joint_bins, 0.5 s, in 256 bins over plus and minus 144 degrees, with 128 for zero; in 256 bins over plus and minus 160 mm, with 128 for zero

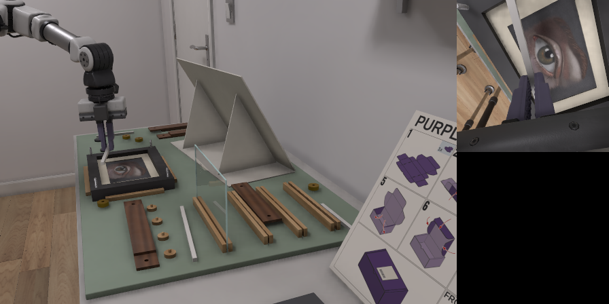R joints -53 101 103 135 92 73 43, 572 -70 98, 0 0 -100, 83 -55 0, 7. Torso joints 686. Base. Camera 77 -1152 456, 60 73 -32, 76 -65 -4

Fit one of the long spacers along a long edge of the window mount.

129 128 128 128 128 128 127 0 128 128 128 128
